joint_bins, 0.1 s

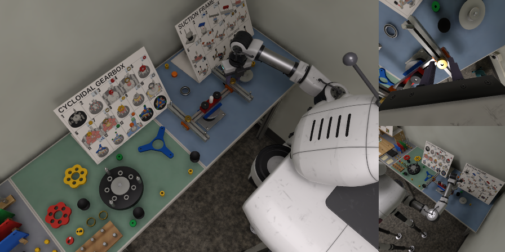R joints 91 92 -82 108 -86 97 -138, 620 -291 154, 0 0 -100, -42 -91 0, 33. Torso joints 681. Base. Camera 218 385 1227, 31 -33 -89, -71 -71 1

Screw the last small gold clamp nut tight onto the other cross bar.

128 128 128 128 128 128 128 1 128 128 128 128
